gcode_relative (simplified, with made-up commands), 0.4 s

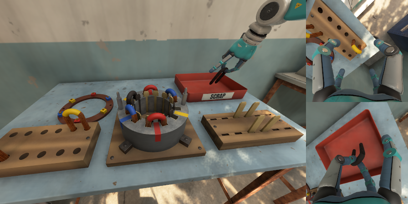R 660 -325 956, 37 15 -92, -85 -35 -40, 6, tips 0 -11 122, 75 0 122, 0 9 122, -85 0 118. L 292 353 1003, -1 0 -100, -100 -9 1, 102, tips 0 58 123, 57 0 123, 0 -57 123, -57 0 123. Base. Head 0 36. Camera 164 0 1128, 81 0 -58, 0 -100 0

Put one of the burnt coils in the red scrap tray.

T1 G91 G1 X1.9 Y-1.5 Z-13.7 A0.3 B-0.3 C-0.4 S0.0
T2 G91 G1 X0.0 Y0.0 Z0.0 A0.0 B0.0 C0.0 S101.9
